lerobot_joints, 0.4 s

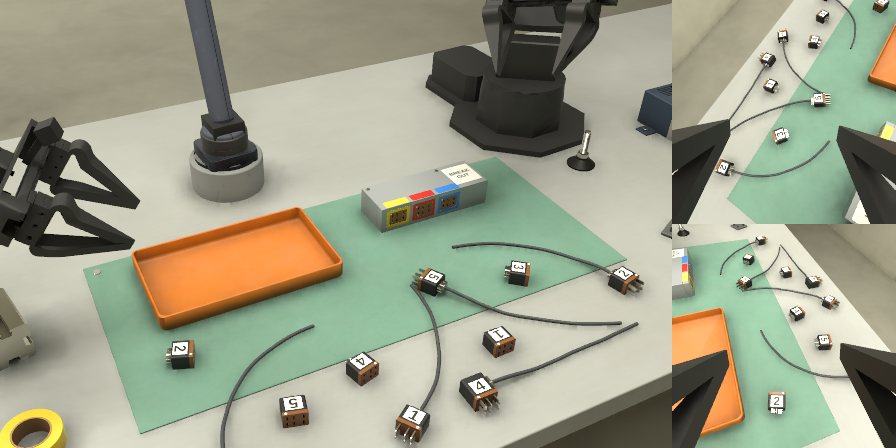R joints 34 -27 141 62 30 97, 287 -209 185, 33 76 -56, 93 -36 7, 66. L joints 39 -36 132 12 41 144, 283 254 230, 45 -54 -71, -88 -42 -23, 63. Camera 853 -314 577, -70 40 -59, 49 87 0
{"right_j1.pos": 34.0, "right_j2.pos": -27.0, "right_j3.pos": 140.6, "right_j4.pos": 61.8, "right_j5.pos": 30.0, "right_j6.pos": 97.1, "right_grip.pos": 100, "left_j1.pos": 39.0, "left_j2.pos": -36.4, "left_j3.pos": 131.7, "left_j4.pos": 11.9, "left_j5.pos": 41.3, "left_j6.pos": 143.7, "left_grip.pos": 96}

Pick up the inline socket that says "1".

{"right_j1.pos": 34.0, "right_j2.pos": -27.0, "right_j3.pos": 140.6, "right_j4.pos": 61.8, "right_j5.pos": 30.0, "right_j6.pos": 97.1, "right_grip.pos": 100, "left_j1.pos": 45.4, "left_j2.pos": -16.5, "left_j3.pos": 124.4, "left_j4.pos": -5.5, "left_j5.pos": 33.6, "left_j6.pos": 131.0, "left_grip.pos": 79}
